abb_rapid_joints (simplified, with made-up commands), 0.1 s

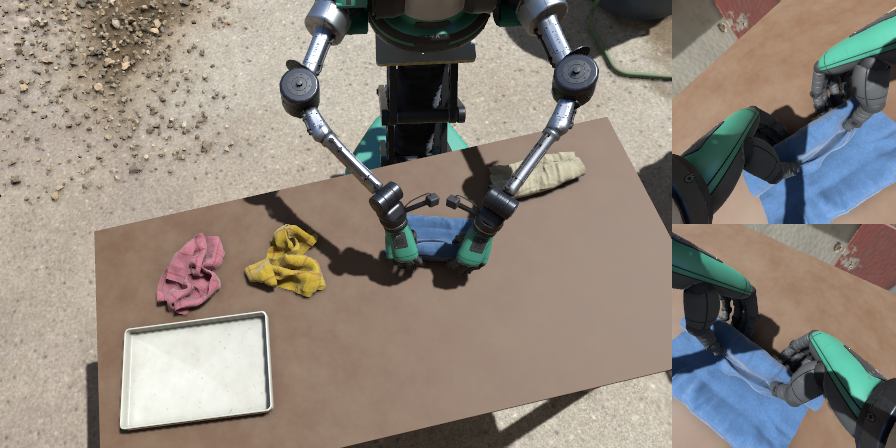R joints 90 28 -96 70 81 -51 46, 623 -57 831, -25 26 -93, 97 11 -23, 28, tips 17 22 124, 21 68 126, 4 64 125, -13 57 122, -28 59 109. L joints 94 22 -104 62 96 -46 32, 632 41 829, -29 -22 -93, -94 24 23, 35, tips 16 -17 125, 21 -69 126, 4 -67 126, -13 -65 123, -27 -63 110. Torso joints 229. Base. Camera 1152 -166 2154, -42 -7 -91, 0 100 -7
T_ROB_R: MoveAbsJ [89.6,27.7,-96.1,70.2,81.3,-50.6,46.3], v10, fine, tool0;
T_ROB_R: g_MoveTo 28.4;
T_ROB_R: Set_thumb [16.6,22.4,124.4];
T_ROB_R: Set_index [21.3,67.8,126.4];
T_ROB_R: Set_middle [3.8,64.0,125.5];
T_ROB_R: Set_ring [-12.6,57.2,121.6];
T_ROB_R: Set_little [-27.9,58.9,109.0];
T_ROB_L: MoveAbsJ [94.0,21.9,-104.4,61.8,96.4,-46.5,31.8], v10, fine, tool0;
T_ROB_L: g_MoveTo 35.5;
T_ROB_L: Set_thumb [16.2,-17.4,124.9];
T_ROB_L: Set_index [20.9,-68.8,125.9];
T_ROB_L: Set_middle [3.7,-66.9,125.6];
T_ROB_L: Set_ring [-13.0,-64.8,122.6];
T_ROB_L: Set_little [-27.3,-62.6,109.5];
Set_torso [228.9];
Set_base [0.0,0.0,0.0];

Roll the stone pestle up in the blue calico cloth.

T_ROB_R: MoveAbsJ [89.4,29.1,-97.0,73.1,77.6,-48.0,49.4], v150, fine, tool0;
T_ROB_R: g_MoveTo 13.9;
T_ROB_R: Set_thumb [17.6,50.9,115.8];
T_ROB_R: Set_index [20.3,47.9,120.3];
T_ROB_R: Set_middle [3.8,56.7,123.0];
T_ROB_R: Set_ring [-12.6,58.0,121.7];
T_ROB_R: Set_little [-27.8,58.9,109.0];
T_ROB_L: MoveAbsJ [94.4,23.2,-105.6,64.9,93.3,-43.4,34.7], v150, fine, tool0;
T_ROB_L: g_MoveTo 20.5;
T_ROB_L: Set_thumb [17.2,-44.4,119.0];
T_ROB_L: Set_index [20.9,-55.8,122.9];
T_ROB_L: Set_middle [3.7,-59.9,123.6];
T_ROB_L: Set_ring [-12.0,-59.8,120.6];
T_ROB_L: Set_little [-27.4,-62.5,109.5];
Set_base [0.1,0.0,0.0];
